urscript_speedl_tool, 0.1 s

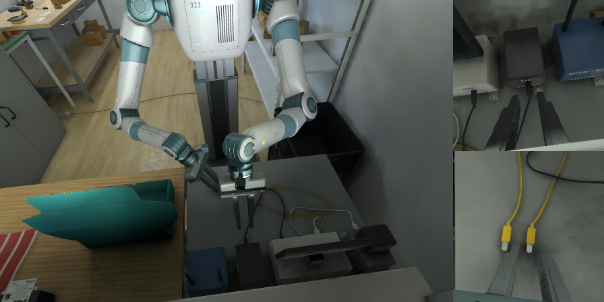R -72 771 501, 52 85 -12, -22 0 -98, 28. L 25 670 292, 5 90 -44, -99 0 -11, 28. Base. Camera 788, -4 74 67, 100 5 0

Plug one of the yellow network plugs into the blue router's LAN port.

speedl(in_tool([0.000, 0.000, 0.000, 0.00, 0.00, 0.00]), a=5) # right
rq_move(199) # right
speedl(in_tool([0.000, 0.000, 0.000, 0.00, 0.00, 0.00]), a=5) # left
rq_move(200) # left
set_base([0.000, 0.000, 0.00])
